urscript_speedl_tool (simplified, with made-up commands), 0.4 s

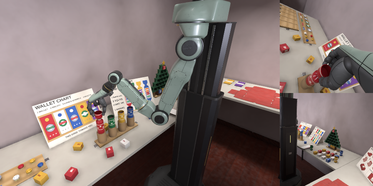R -271 492 777, -1 100 1, -100 -1 3, 38, tips 19 26 149, 32 82 150, 7 83 150, -14 51 68. Base. Camera 727, -1 42 91, 100 2 0

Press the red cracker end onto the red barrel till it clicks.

speedl(in_tool([-0.001, 0.001, 0.019, 0.00, 0.00, 0.00]), a=5)
rq_move(205)
set_thumb([0.000, 0.000, 0.000])
set_index([0.000, 0.000, 0.000])
set_middle([0.000, 0.000, 0.000])
set_ring([0.000, 0.000, 0.000])
set_base([0.000, 0.000, 0.000])
